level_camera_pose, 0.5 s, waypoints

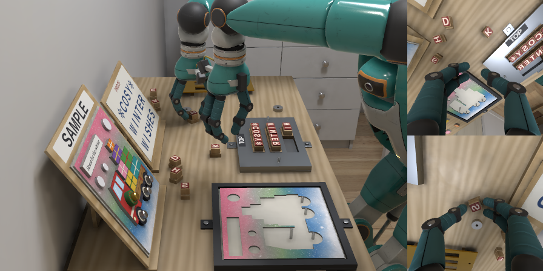R -30 529 1073, -2 100 -1, -95 -2 -31, 29, tips 0 -23 146, 12 23 147, -12 22 146. L 45 454 830, 0 100 1, 78 0 62, 20, tips 0 19 145, 12 -18 147, -12 -18 147. Base. Camera 1408, 0 49 87, 100 1 0
R492632518498600499405498469029t500500500i500500500m500500500 L511614458500600501578500562020t500500500i500500500m500500500 B500500500

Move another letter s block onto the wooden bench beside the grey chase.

R492632518498600499405498469018t500505500i500494499m500496500 L511613458500600501578500562021i500501500m500501500
